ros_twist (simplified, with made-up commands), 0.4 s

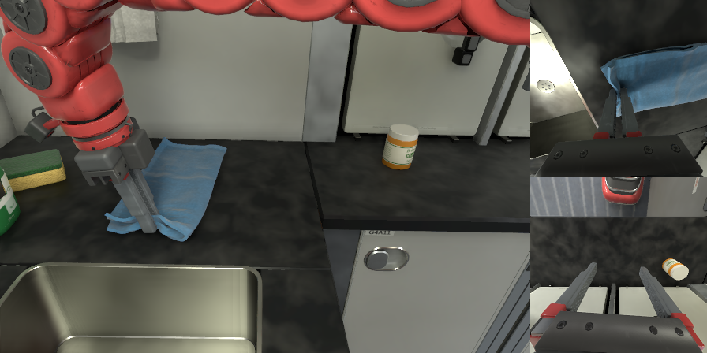R 616 4 177, 0 0 -100, 0 100 0, 80. L 420 591 17, 14 -17 -97, 99 -1 15, 7. Camera 58 408 324, 85 6 -53, 9 -100 3

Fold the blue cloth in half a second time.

right_twist: {linear: {x: 0.000, y: 0.002, z: 0.000}, angular: {x: 0.00, y: 0.00, z: 0.00}}
right_gripper: {position: 0.080}
left_twist: {linear: {x: 0.068, y: -0.001, z: 0.095}, angular: {x: 0.17, y: 0.08, z: 0.03}}
left_gripper: {position: 0.006}
